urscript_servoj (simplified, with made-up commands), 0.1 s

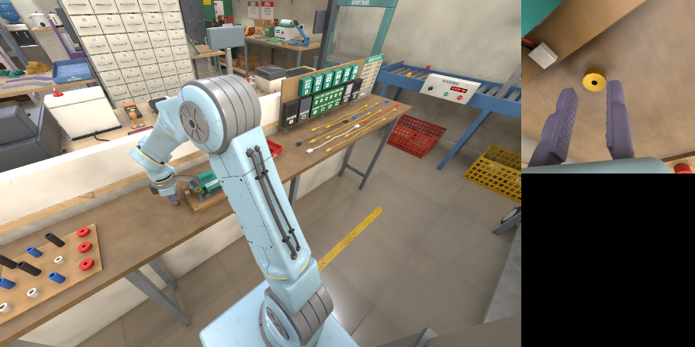R joints -3 25 16 107 -25 58 -62, 515 123 37, 0 -1 -100, -94 35 0, 28. Torso joints 367. Base. Camera 7 136 541, 60 -44 -67, -59 -81 0
servoj([-0.0586, 0.4374, 0.2731, 1.8602, -0.4292, 1.0170, -1.0766])
rq_move(154)
set_torso([0.367])
set_base([0.000, 0.000, 0.0000])

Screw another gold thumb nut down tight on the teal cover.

servoj([-0.0631, 0.4440, 0.2675, 1.8782, -0.4228, 0.9735, -1.0486])
set_base([0.000, 0.000, -0.0006])
